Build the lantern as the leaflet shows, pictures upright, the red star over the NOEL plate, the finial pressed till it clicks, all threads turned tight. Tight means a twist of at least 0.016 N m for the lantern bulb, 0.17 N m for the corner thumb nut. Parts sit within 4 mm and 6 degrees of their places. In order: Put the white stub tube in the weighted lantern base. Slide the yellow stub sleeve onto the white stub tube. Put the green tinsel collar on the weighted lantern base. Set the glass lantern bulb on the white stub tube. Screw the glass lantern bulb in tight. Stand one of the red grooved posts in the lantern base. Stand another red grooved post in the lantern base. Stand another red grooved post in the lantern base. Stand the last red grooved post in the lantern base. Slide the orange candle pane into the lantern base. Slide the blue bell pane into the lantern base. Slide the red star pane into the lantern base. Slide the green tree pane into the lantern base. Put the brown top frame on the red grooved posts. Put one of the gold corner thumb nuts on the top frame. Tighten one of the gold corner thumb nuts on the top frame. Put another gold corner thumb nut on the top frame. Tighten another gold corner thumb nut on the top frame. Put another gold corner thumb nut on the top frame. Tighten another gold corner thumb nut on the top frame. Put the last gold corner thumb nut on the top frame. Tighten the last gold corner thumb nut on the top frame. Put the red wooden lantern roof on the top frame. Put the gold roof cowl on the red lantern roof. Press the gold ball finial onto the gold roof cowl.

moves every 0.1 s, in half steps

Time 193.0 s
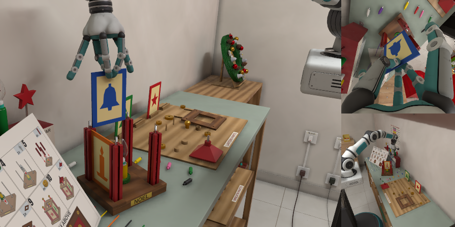C520 R464548461515598484566478428001t500496644i589471645m505508648r494509648l405469643e554465480

Rt497521484
Rt497521484
Rt497521484
Rt497521484
Rt497521484
Rt497521484
Rt497521484
Rt497521484
Rt497521485
Rt497521485
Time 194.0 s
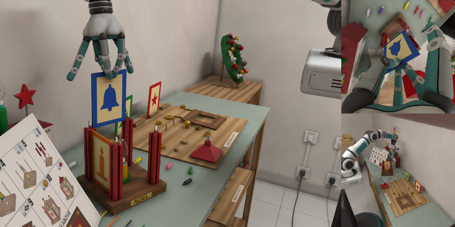C520 R464548461515598484566478428001t500495644i589471645m505508648r494509648l405469643e554465480

Rt497521484
Rt497521484
Rt496521484
Rt496521484
R502510501t496521484
R502530501t496521484
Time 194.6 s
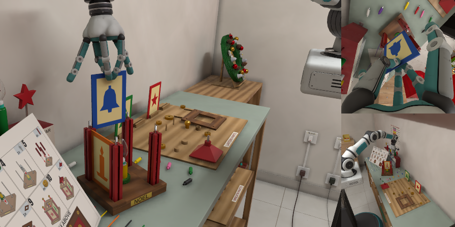C520 R464550461515598484566478428001t500495645i589471645m505508648r494509648l405469643e554465480

R502552501t496521484
R502566501t496521484
R503576502t496521484
R505576503t496521484
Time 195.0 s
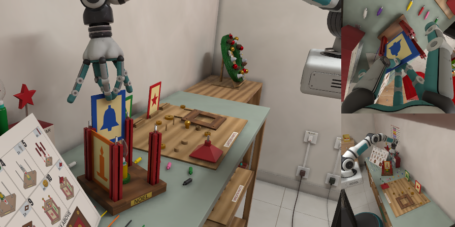C520 R463565461516597484566478428001t500495645i589471645m505508648r494509648l405469643e551471480

R505576503t496521484
R503574502t496521484
R503566502t496521484r517483485
R503550502t496521484
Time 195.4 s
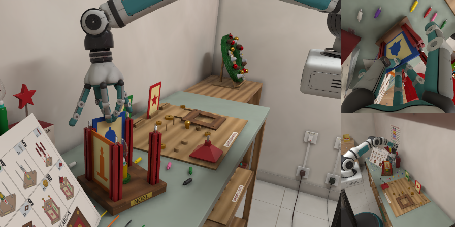C520 R464580462516597484566478428001t500495645i589471645m505508648r494509648l405469643e548479480

R504534500t496521484
R504524500t496521484
R504516500t496521484
R502506501t496521484
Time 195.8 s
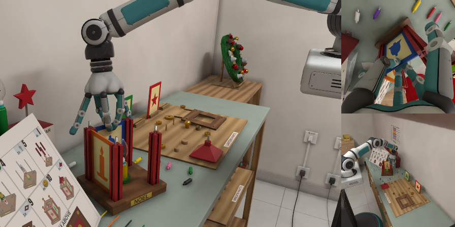C520 R464585462516597484566478428001t500496645i589471645m505509648r494509648l405469643e547482480

Rt496521485
Rt496521485
Rt496521485
Rt496521484
Rt496521484
Rt496521484
Rt496520484
Rt496520485
Rt496520485
Rt496520485
Rt498511493m489485489r509491493l497499498
Rt500500499m500499500r500499500l499500500
Rt500499500m500501500r500501500
hold
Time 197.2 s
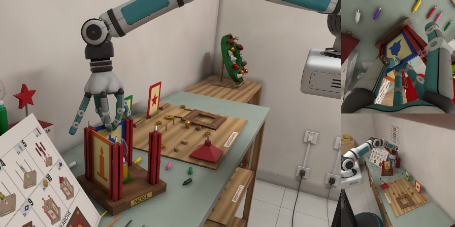C520 R464585462515598484566478428005t500494645i589471645m506510649r493511649l405469644e547483480

Rt500499500m500500499r500500499
Ri502499499m500500499r500500499
Rt500494501i506498497m502502499r498503499l496499497
Rt500488501i513496492m504504499r496504499l490497493
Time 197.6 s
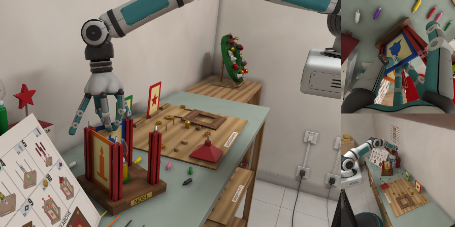C520 R464586462515598484566478428010t500490645i593470644m508512648r492512648l404469642e547483480

R503482502t500488501i517495489m504504498r497504498l487496491
R503458502t500494501i514495490r498502499l487496490
R508438521501512498500i511496491l493498494
R515434556507532497500i507498494
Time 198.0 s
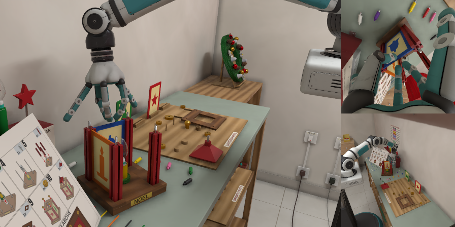C520 R464577465515598484561478424021t500482647i609465632m511515646r490515647l391465633e549477481

R521448592509552496500l496499496
R526472616512566496500i503499498m500499500
R528492627515572495500
R527502629515572495500l499499499
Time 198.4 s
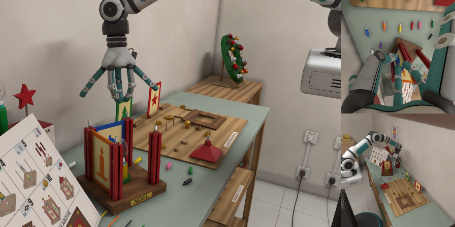C520 R470572489511599487516485403020t500482647i613463629m511515646r490515647l387464629e554465491

R528506627514572497500
R528506627514574497500
R528502627513574498500
R528502627511574497500
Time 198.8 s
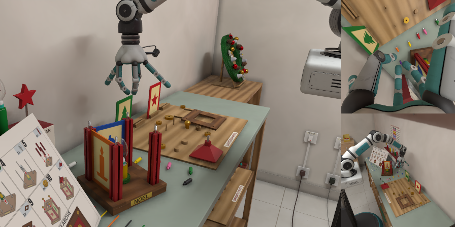C520 R475574516507599491463494407020t500482647i613463629m511514646r490515647l387463629e557461502

R528502627510574499500
R527502629510574499500
R527502629509574501500
R528502627508574502500
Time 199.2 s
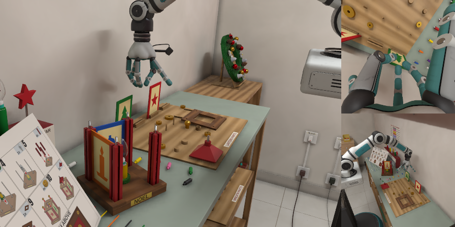C520 R481575544503600494419499441020t500482647i613463629m511514646r490515647l387463629e561460514

R528502627508574502500
R528502627508574502500
R528502627507574504500
R528502627504574505500
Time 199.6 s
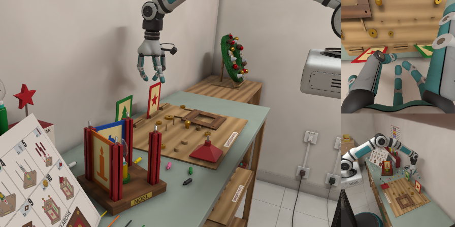C520 R487576571499600498400498493020t500482647i613463629m511514646r490515647l387463629e565463526

R527498626504572505500
R527498622504570505500
R522508595504556505500
R515528556502534504500
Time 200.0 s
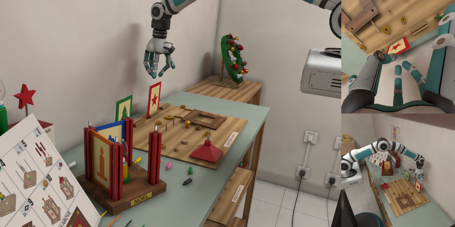C520 R491577594495600501407495537020t500482647i613463629m511514646r490515647l387463629e568470536

R505530522502514501500
R501516505502504501500
hold
hold
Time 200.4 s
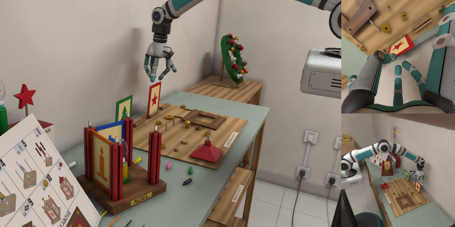C520 R492581596495600502409495541020t500482647i613463629m511514646r490515647l387463629e567473538

R503496499
hold
hold
R502498497
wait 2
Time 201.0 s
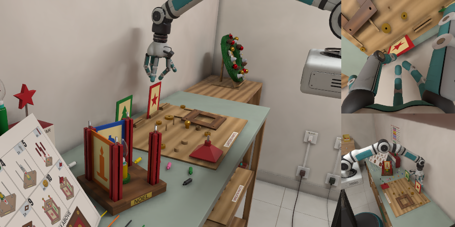C520 R492581595495600502409494541020t500482647i613463629m511514646r490515647l387463629e568473538

hold
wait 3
R500518500
R500536500
R500542500
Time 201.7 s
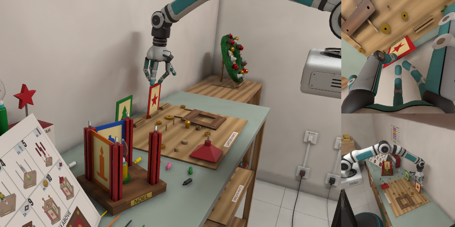C520 R491586596495600502409495541020t500482647i613463629m511514646r490515647l387463629e567475539

R500534500
R502520501
hold
hold
hold
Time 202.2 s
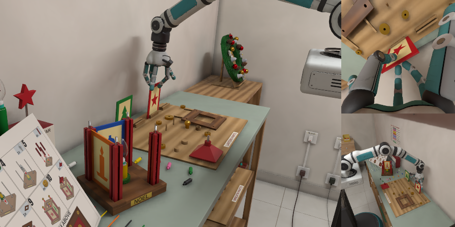C520 R491590596495600502409495541020t500482647i613463629m511514646r490515647l387463629e566479539

Rt500502500m499499501r501498500
Rt500505500m497497500r503495500
Rt500505500m497496500
Rt500505500m496495500r504495500
Rt500505500m497496500r504495499
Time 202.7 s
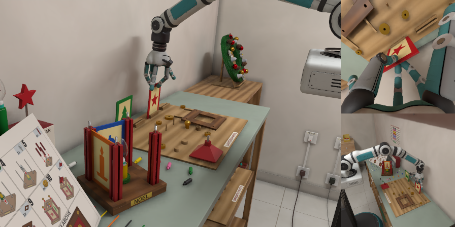C520 R491590596495600502409494541010t500487647i613463629m508511647r492510647l387463629e566479539

Rt500505500m497496500r504495499
Rt500505500m496495500r505494502
Rt500501499m495494501r503496501
Rt500502499r503497497
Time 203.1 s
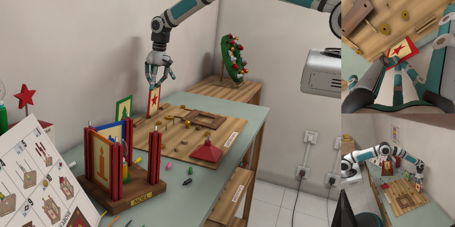C520 R491589596495600502409494541004t500491648i613463629m507508649r494508651l387463629e566479539

Rt500512493i498501501m492491492r508489490l503501502
Rt500522486i496501504m487485484r514483484l506502505
Rt500527480i494502505m484481479r517479480l506502505
R501494498i494502505l506502505
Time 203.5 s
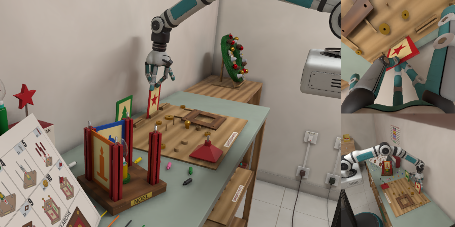C520 R491590596495600502409494541000t500492646i609464632m506507648r495506648l392465633e566479539

R504478498i494502505m484480481r516478481l506502505
R504460498i494502505l506502505
R504450498i494502504m484480482l506502504
R507456497i494502504l506502504
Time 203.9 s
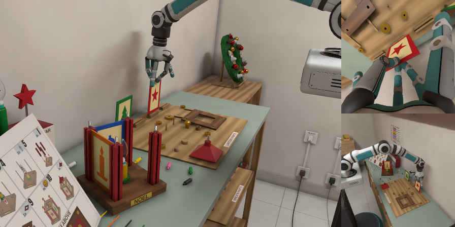C520 R491583595495600502409494541000t500493646i602467638m506507648r495506648l399467638e567474538

R504472498t500525482i494502504r516477481l506502504
Ri493502504l507502504
R503498499498502499500
hold
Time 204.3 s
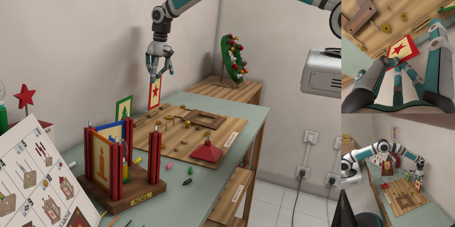C520 R492580595495600502409495541000t500493646i594469643m506507648r495507648l406469643e568472538

R502498501500500500500i497501502r517477479l504501502
hold
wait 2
Ri500500499m484481483l501501500
hold
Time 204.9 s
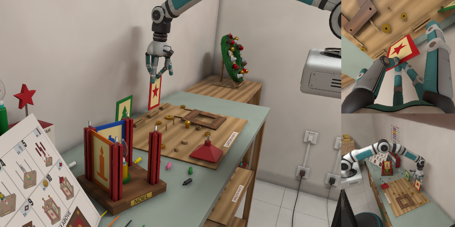C520 R491580595495600502409495541000t500493646i591470645m506507648r495507648l410471645e568472538

hold
Rt501525481i498501501r517476479
hold
hold
R502486473500502500500
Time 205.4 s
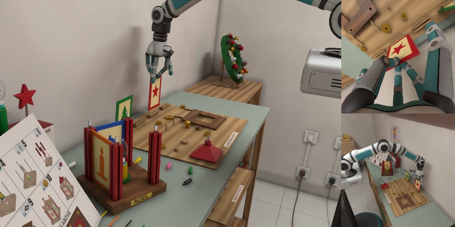C520 R492580595495600502409495541000t500493646i589471645m506507648r495507648l411471645e568472538

R501474444500504500500
R499458413500506500500
R500450392501508498500t501525481m485482483
R498446380501508498500
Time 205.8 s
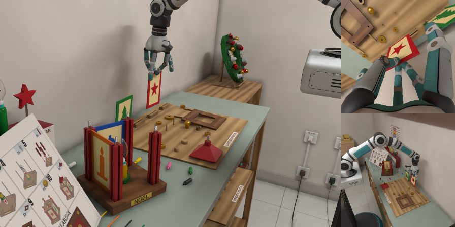C520 R491571576496600503411495546000t500493646i589471645m506507648r495507648l411471645e569459529

R499448375501508498500
R499450375498510499500
R499452375498510499500
R500452376499508497500t501525481m485482484r517476478
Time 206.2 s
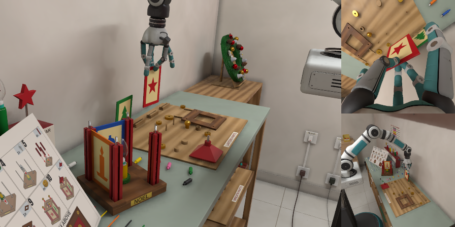C520 R490561549496600504414495552000t500493646i589471645m506507648r495507648l411471645e572446514

R500452376499508497500
R499452375498510499500
R499452375500510500500
R500450376500508500500t501525481m485483485r518475478
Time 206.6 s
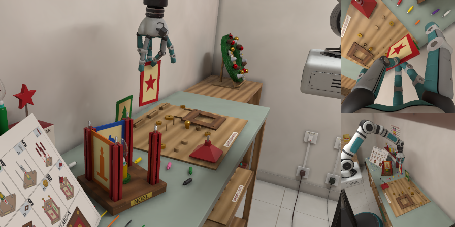C520 R489551522497600505418495557000t500493646i589471645m506507648r495507648l411471645e576438501

R500450376498508499500t501525481
R499450378498510499500t501525481
R499452378499510497500t501525481r518475477
R499456375499508497500t502525481
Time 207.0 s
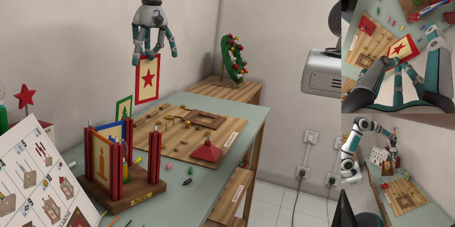C520 R488540495499600505422496563000t500493646i589471645m507507648r495507648l411471645e580433490

R500462373500508500500t502525481
R499472371500510500500t502525481
R500482369498510499500t502525481
R500490369498510499500t502525481m485483486
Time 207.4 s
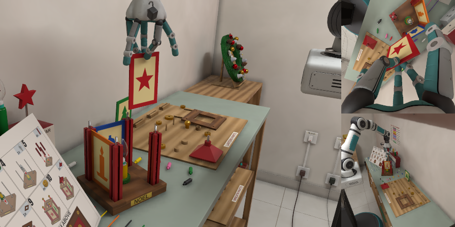C520 R486536467500600506427496568000t500493646i589471645m507507648r495507648l411471645e580434480

R499492371500510500500t502525481m485484486
R500494373500508500500t502525481
R501500383500508500500t502525481r518474476
R503518422t502525481
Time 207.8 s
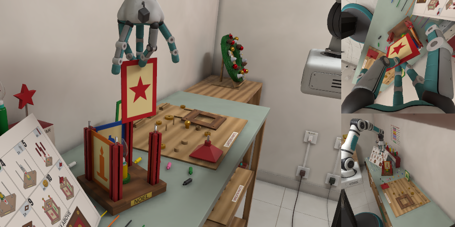C520 R485536441500600507431495573000t500493646i589471645m507507648r495507648l411471645e577438469

R503534464t502525481
R502526492t502525481
Rt502525482
Rt502525481
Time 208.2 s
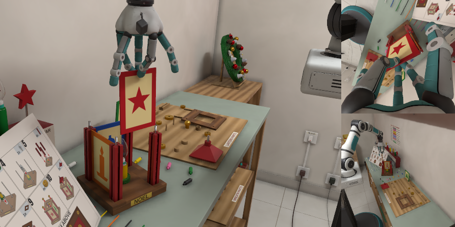C520 R485540438500600507431496573000t500494646i589471645m507507648r495507648l411471645e575441467

Rt502525481r519474475
R502498501t502525481
Rt502525481
R503498502500502500500t502525481
Rt503525481m485484486
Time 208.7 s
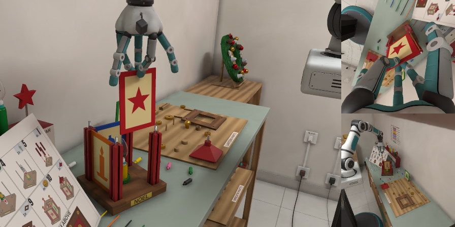C520 R485540438500600506432496573000t500494646i589471645m507507648r496507648l411471645e575441467

Rt503525481
Rt503525481
Rt503524481
Rt503524481
Rt503525481r519473474
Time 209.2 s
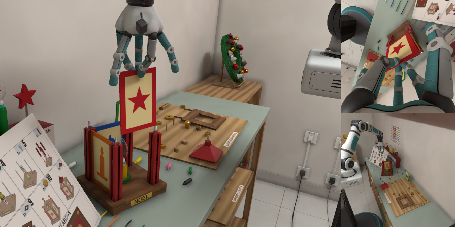C520 R485540438501600506432496573000t500494646i589471645m507507648r496507648l411471645e575441467

Rt503524481
Rt503524481
R503498502t503524482m485485487
Rt503524482
Rt503524482
Rt503524482
Rt503524482
Rt503524482
Rt503524482
Rt503524482r519473473
Rt504524482
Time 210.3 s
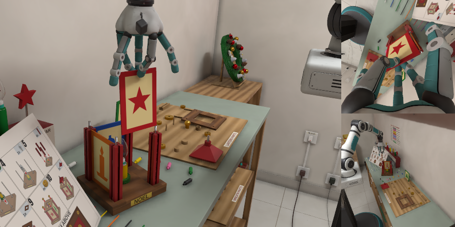C520 R485540438501600506432496573000t500494646i589471645m507508648r496507648l411471645e575441467

Rt504524482
Rt504524482
Rt504524482
R503500502t504524482
R506508501503500507500t504524482m485486487
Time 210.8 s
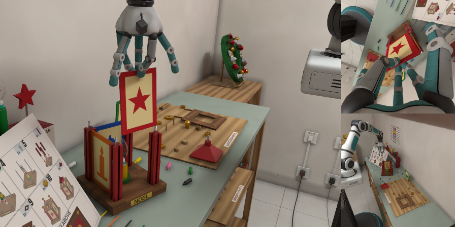C520 R485541438500600507432495573000t500494646i589471645m507508648r496507648l411471645e575441467

R507516500507500511500t504524482
R505522499506498509500t504524482r520472473
R504524500t504524482
R503516502t504524482
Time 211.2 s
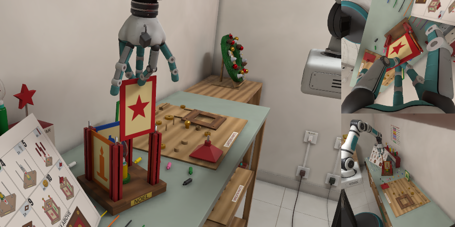C520 R486546438495599510432489572000t500494646i589471645m507508648r496507648l411471645e576440465

Rt504524482
Rt504524482
Rt504524482
Rt504524482
Rt504524482r520472472
Rt504524482
Rt504524482
Rt504524482
Rt504524482
Rt504524482
Rt504524482
R500498500t504524482r520471472
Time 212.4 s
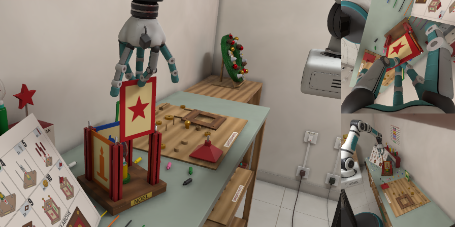C520 R486546438495599510432489572000t500494646i589471645m507508648r496507648l411471645e576441465

R498500499t505524482
Rt505524482m484487488
R502500501t505524482
R503504502t503522484m484479481r515474477
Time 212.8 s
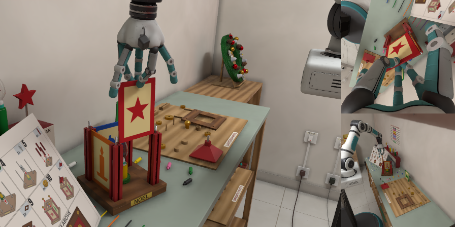C520 R485547438495599510432489572000t500494646i589471645m506508648r495507648l411471645e575441465

R503506502t503522484
R503504502t504523484m482480481r518472475
Rt504523483
Rt504523483
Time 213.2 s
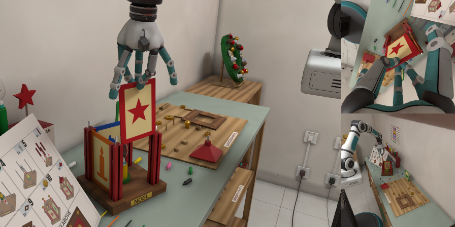C520 R485548438495599510432489572000t500493646i589471645m506507648r495507648l411471645e575441465

Rt504523483m482481481
Rt504523483r518472474
Rt504523483
Rt504523483
Rt504523483
Rt504523483
Rt504523483
Rt504523483
Rt504523483
R503494502t504523483
R504488500t504523483
R506488501497498505500t504523483
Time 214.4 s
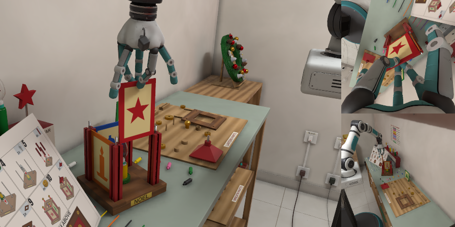C520 R485547438496599510432489572000t500493646i589471645m506507648r495507648l411471645e575441465

R508492502495498509500t504523483
R507496504498498508500t504523483
Rt504523483r518471473
Rt504523483m482482481
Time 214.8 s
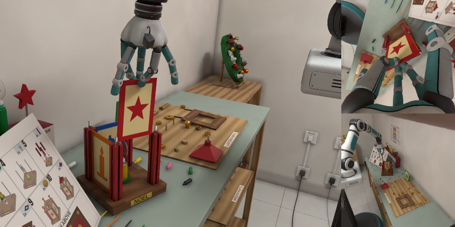C520 R486546438491599508431488572000t500493646i589471645m506507648r495507648l411471645e577439466

Rt504523483
Rt504523483
Rt504523483m482482482
Rt504523483
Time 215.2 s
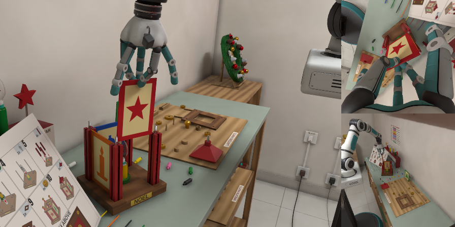C520 R486546438491599508431488572000t500493646i589471645m506507647r495506648l411471645e577439466

Rt504523483
Rt504523484
Rt504523484
Rt504523484
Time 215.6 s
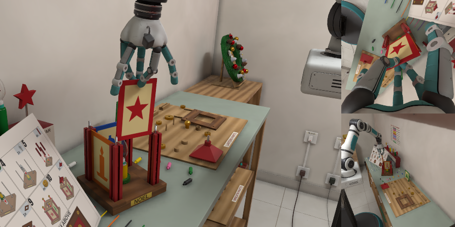C520 R486546438491599508431488572000t500493646i589471645m505507647r494506648l411471645e577439466

Rt504523483
R503496499501498494500t504523483
R501496498503494490500t504523483
R500498500t504523483
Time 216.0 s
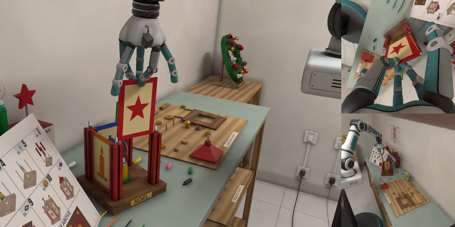C520 R486546438494599510429489570000t500493646i589471645m505507647r494506648l411471645e576440465

Rt504523483
Rt504523483
R503496502500500500500t504523483r518471472
Rt504523483
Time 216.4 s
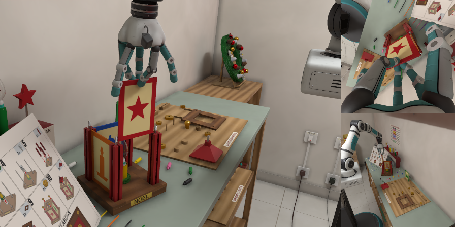C520 R485546438495599510429490570000t500493646i589471645m505507647r494506648l411471645e575441465

Rt504523483
Rt504523483
Rt504523483r519471472
Rt504523483
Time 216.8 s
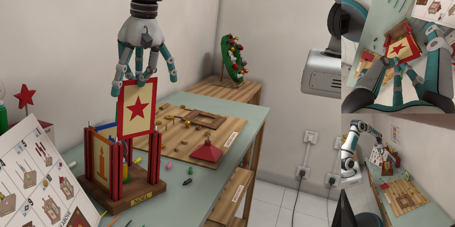C520 R485546438495599510429490570000t500493646i589471645m505508647r494506648l411471645e575441465

Rt504523483
Rt503523483
Rt503523483
R504498500500498500500t503523483
R502498501499490497500t503523483
R502498501496482495500t503523484m484481483
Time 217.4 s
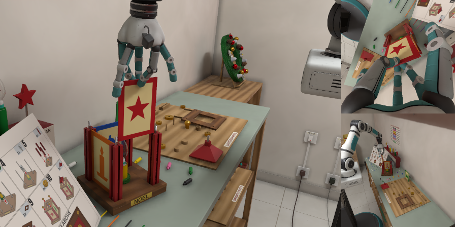C520 R485546438496600509425491566000t500493646i589471645m505508647r494506648l411471645e575441465

R502498501495486497500t503523484
R503496502498494499500t503523484
R503496502t503523483
Rt503523483
Rt503523483
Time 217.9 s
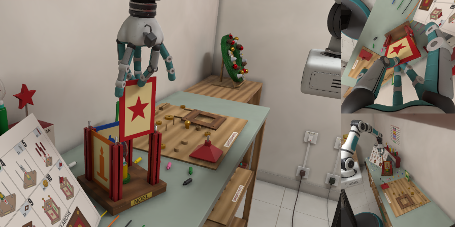C520 R485546438497600508422493563000t500493646i589471645m505508647r494506648l411471645e575441466

Rt503523483
Rt503523483
Rt503523483
Rt503523483
Rt503523483
Rt502523483
Rt502523483
R503504502t502523483m485481483
R503510502t502523483
Rt502523483
